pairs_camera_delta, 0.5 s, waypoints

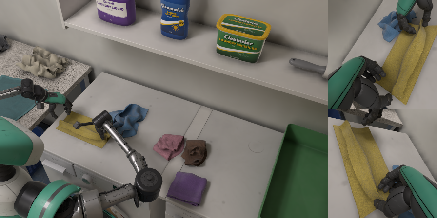R -280 115 1527, 1 72 69, -23 -67 71, 23, tips 15 28 124, 20 65 125, 4 66 125, -14 71 124, -29 70 110. L -473 24 1556, -3 70 71, -86 34 -38, 40, tips 15 -19 124, 21 -75 125, 4 -74 125, -12 -74 121, -28 -77 109. Base. Camera 2066, 0 -69 -72

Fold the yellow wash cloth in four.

R: position x=+1 y=-4 z=-15 rotation rx=+0.5 ry=-0.3 rz=-0.3 grip=+17 thumb thumb_x=+0 thumb_y=-9 thumb_z=+0 index index_x=+1 index_y=+9 index_z=+0 middle middle_x=+0 middle_y=+9 middle_z=+0 ring ring_x=+1 ring_y=+4 ring_z=-2 little little_x=+2 little_y=+6 little_z=-1 | L: position x=+0 y=+0 z=+0 grip=+1 thumb thumb_x=+0 thumb_y=+0 thumb_z=+0 index index_x=+0 index_y=+0 index_z=+0 middle middle_x=+0 middle_y=+0 middle_z=+0 ring ring_x=+0 ring_y=+0 ring_z=+0 little little_x=+0 little_y=+0 little_z=+0 | base forward=+0 left=+0 turn_left=+0.0
